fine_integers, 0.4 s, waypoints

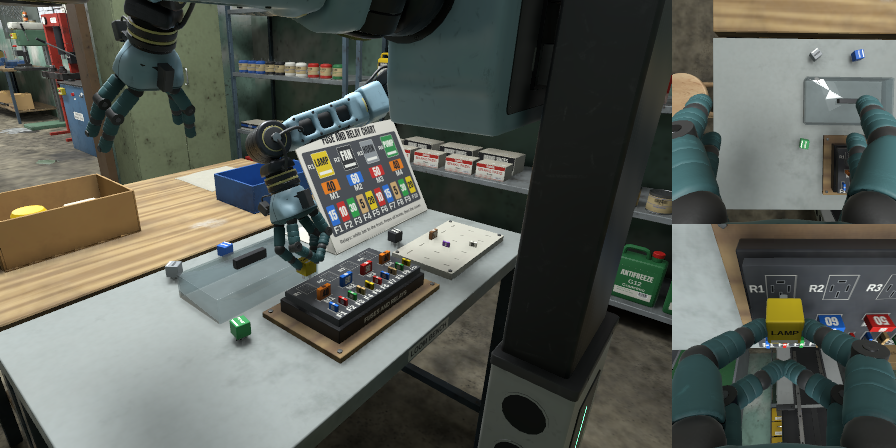R 293 94 124, -42 -4 -91, 2 -100 4, 21, tips 20 -18 129, 19 19 131, -19 4 126, -19 -5 125. L 436 296 367, 45 0 -89, 0 -100 0, 112, tips 19 66 131, 19 -66 131, -19 -66 131, -19 66 131. Base. Camera -220 600 491, 62 -69 -38, -74 -67 0
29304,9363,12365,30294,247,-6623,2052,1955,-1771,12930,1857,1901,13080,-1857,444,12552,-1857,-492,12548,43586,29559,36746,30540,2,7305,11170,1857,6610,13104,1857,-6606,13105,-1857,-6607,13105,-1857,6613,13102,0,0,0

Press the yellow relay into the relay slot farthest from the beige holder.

29404,9667,10481,30360,175,-6549,567,1918,1333,11231,1857,-2848,9432,-1857,-2559,10151,-1857,2510,10148,43601,29492,36755,30540,-4,7312,11170,1857,6610,13105,1857,-6606,13105,-1857,-6607,13105,-1857,6614,13102,-5,-16,-1
